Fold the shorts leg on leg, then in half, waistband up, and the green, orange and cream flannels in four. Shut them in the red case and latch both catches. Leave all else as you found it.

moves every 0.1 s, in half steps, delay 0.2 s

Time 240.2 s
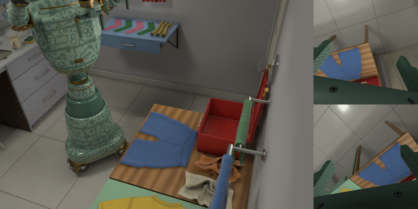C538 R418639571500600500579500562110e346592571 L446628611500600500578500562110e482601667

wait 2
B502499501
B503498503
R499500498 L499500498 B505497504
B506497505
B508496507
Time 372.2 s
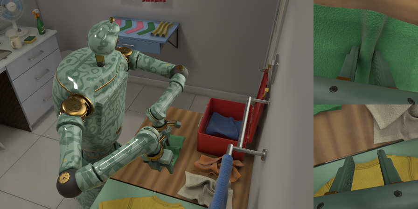C538 R501724429528595516589480460039e421694395 L504755488523597491464500407025e522693558

L499502503500500500493
hold
hold
hold
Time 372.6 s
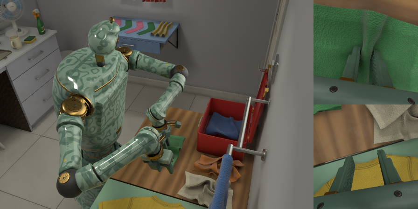C538 R501724429528595516589480460039e421694395 L504756488523597491464500407019e522693559

L500504500500500500493
hold
L499502503
hold
L501504502501500502492
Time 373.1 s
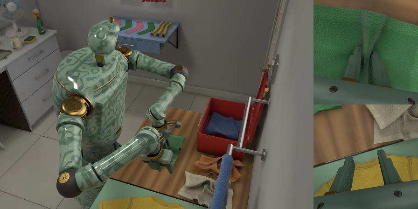C538 R501724429528595516589480460039e421694395 L504756488523597491464500407015e522693558

hold
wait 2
L499502503502500499494
hold
L500504500500500500495
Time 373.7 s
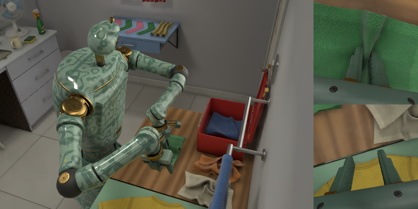C538 R501724429528595516589480460039e421694395 L504756488522597491464499407012e522693559

L500504500500500500495
L501502502500500500495
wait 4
L500496500
L500486500
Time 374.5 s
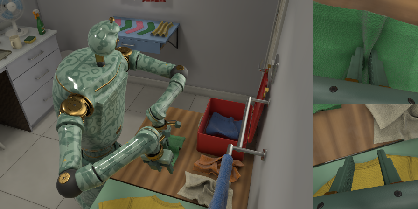C538 R501724429528595516589480460039e421694395 L504755488523597491464499407011e522693559

L500472500
L500458500
L500450500
L502446499
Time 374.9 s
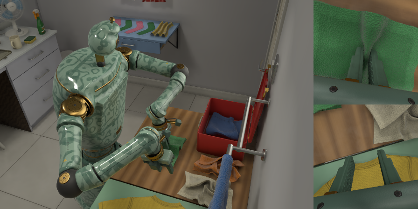C538 R501724429528595516589480460039e421694395 L504751488522597491464500407010e522691559

L501446497
L501448497
L506448494
L511448490
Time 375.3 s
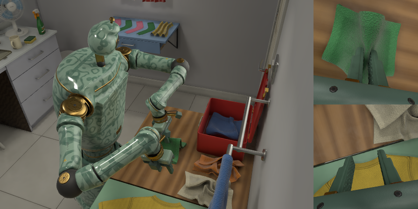C538 R501724429528595516589480460039e421694395 L504739488522597491464500407010e522683559

L518448484
L525446479
L530446477
L534452476
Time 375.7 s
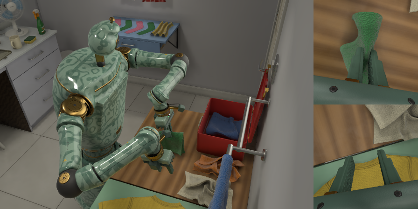C538 R501724429528595516589480460039e421694395 L508728485522597491464500407010e522676558

L536462475
L538472475
L542482475497500499500
L546490474493500498500
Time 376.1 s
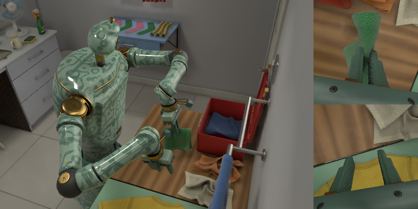C538 R501724429528595516589480460039e421694395 L515718479522597491464500407010e520669555

L552492472492500501500
L559492468492500501500
L563494467491500499500
L565496466493500498500
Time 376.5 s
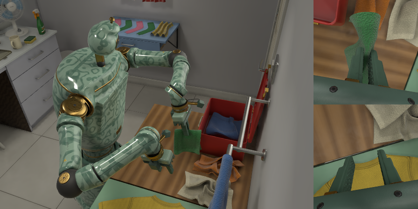C538 R501724429528595516589480460039e421694395 L526716473521597487464496407010e519669553

L565496468494500500500
L560496470492500501500
L553496474493500498500
L545496477493500498500
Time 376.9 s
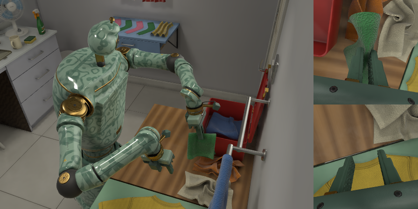C538 R501724429528595516589480460039e421694395 L541715465520596482464491407010e516670547

L532496483
L520498491496500499500
hold
hold
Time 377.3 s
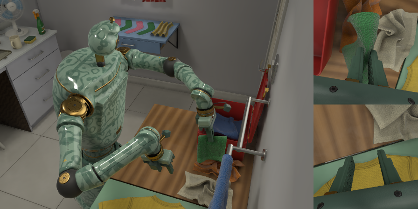C538 R501724429528595516589480460039e421694395 L550714461521595479464487408009e512671540

hold
hold
L500498500
hold
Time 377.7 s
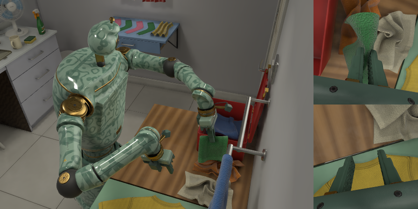C538 R501724429528595516589480460039e421694395 L550714461521595478464486408009e512672540

hold
hold
hold
hold
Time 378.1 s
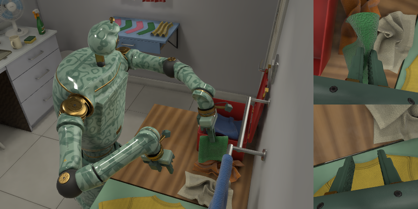C538 R501724429528595516589480460039e421694395 L551714461521595478464486408009e512672540

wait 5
L504500507496500501500
L509502516493500504500
L518504530491500505500
L523508539489500506500
L527510544488502508500
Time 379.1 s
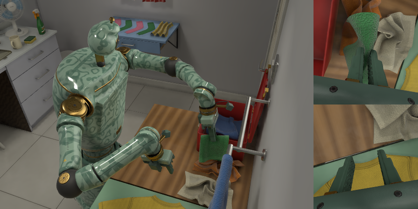C538 R501724429528595516589480460039e421694395 L552715463519595475464482408009e514673543

L528510548488502508500
L526512548490500508500e525530557
L521512544490500508500
L518514541491500505500
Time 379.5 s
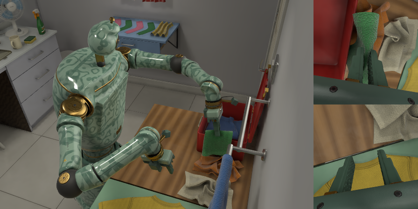C538 R501724429528595516589480460039e421694395 L559717473514593466465473410009e521677556

L515518539491500503500
L513522538491500503500
L512524536492500503500
L511526534493500504500
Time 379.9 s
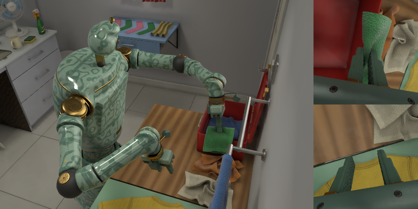C538 R501724429528595516589480460039e421694395 L563721482511591459466465413009e525683567

L511526532493500504500
L509528528491500503500
L508528523491500503500
L506524517492500503500
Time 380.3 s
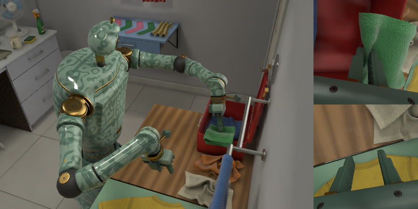C538 R501724429528595516589480460039e422694395 L566727489508589454467459415009e526689576

L504524513
L501526510496500501500
L501524508494500502500
L503524508494500502500
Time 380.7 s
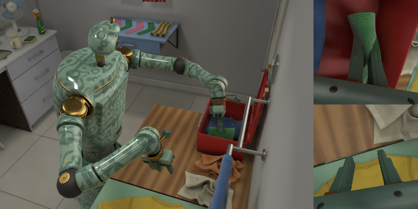C538 R501724429528595516589480460039e422694395 L567733493507587450468455417009e526694582

L501524508496500501500
L501524508496500501500
L503524509494500502500
L504526511
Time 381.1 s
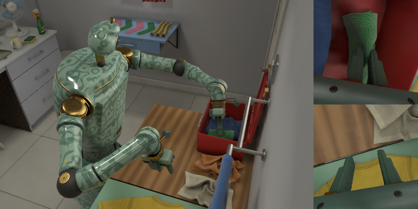C538 R501724429528595516589480460039e422694395 L567739494506585447469452418009e525698584

L504524511496500501500
L502526512
L502526514498500501500
L502526512498500501500
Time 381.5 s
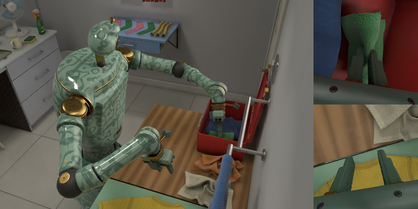C538 R501724429528595516589480460039e422694395 L569745497505583445469449420009e524702586

L504522511
L503516509498500501500
L500512506
L501506502498500501500
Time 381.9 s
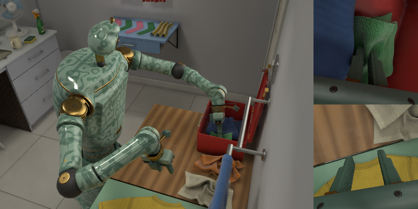C538 R501724429528595516589480460039e422694395 L569750499504583444469448420009e523706588

L500502500
hold
hold
L501498502
L501492504
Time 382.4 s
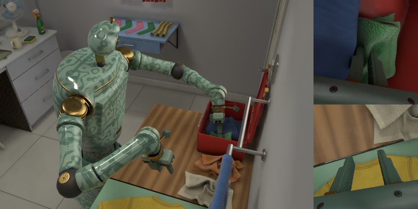C538 R501724429528595516589480460039e422694395 L570751500504582443470447421009e523707589

L502486506
L503480509
L504480511
L504486513
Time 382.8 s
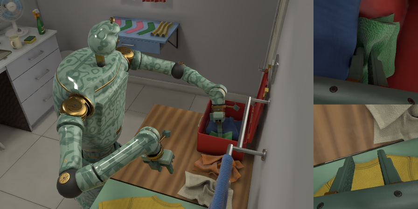C538 R501724429528595516589480460039e422694395 L570749501504582443470447421009e523706590

L506492517
L508496523
L508498525
L509500527
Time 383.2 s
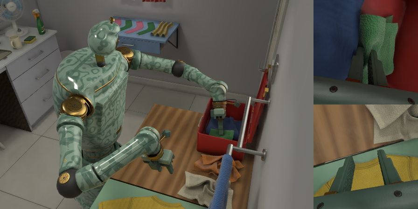C538 R501724429528595516589480460039e422694395 L571747504504582443470447421009e523704592

L508500523
L505500515
L503498508
hold
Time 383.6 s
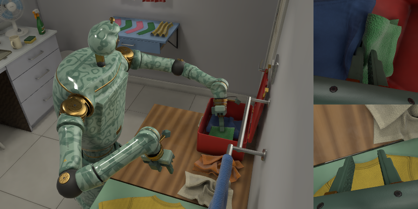C538 R501724429528595516589480460039e422694395 L573746509504582443470447421009e523704595

hold
hold
L497500497
L496502493
L494504487498500501500
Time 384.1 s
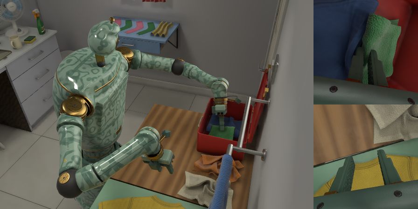C538 R501724429528595516589480460039e422694395 L574746510504582443470447421009e523704596

L492504484
L492504484498500501500
L492504484
L492504484496500501500
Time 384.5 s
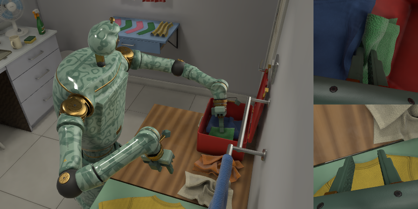C538 R501724429528595516589480460039e422694395 L573747507504582443470446421009e523705594

L493506485
L494508487496500501500
L494508487496500501500
L494506489496500501500
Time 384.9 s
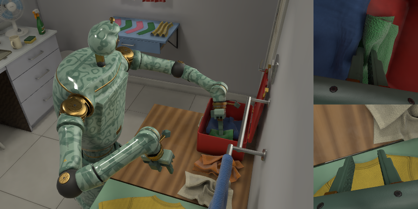C538 R501724429528595516589480460039e422694395 L571749504503581441470445422009e523706592

L496506493
L497504497498500501500
hold
L499500498
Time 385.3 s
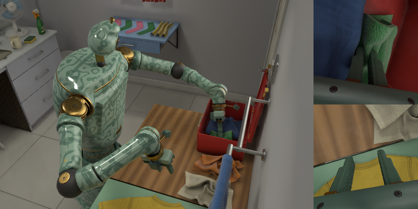C538 R501724429528595516589480460039e422694395 L570750502503580440471443423009e522707591

hold
hold
L500496500
L501490502502500499500
L502482506504500499500
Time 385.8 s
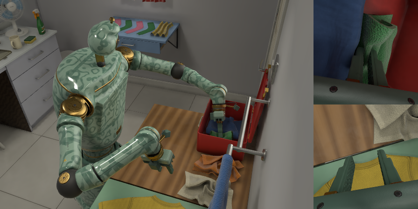C538 R501724429528595516589480460039e422694395 L570750501502579439471443424009e522707591

L503478509503500497500
L504478511503500497500
L504480513504500499500
L505482515
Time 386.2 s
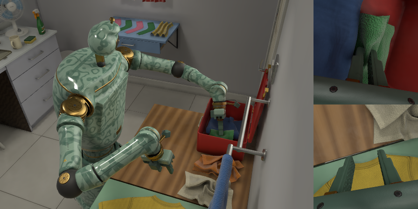C538 R501724429528595516589480460039e422694395 L571747503504581441470445422009e523705592

L506486519502502499500
L507490521
L506492517
hold
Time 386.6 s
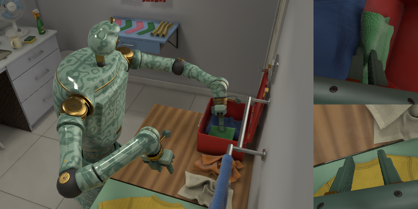C538 R501724429528595516589480460039e422694395 L572743507504582443469447421009e524703594

L499498503
hold
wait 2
L501498502504500499510
L501498502508500497511
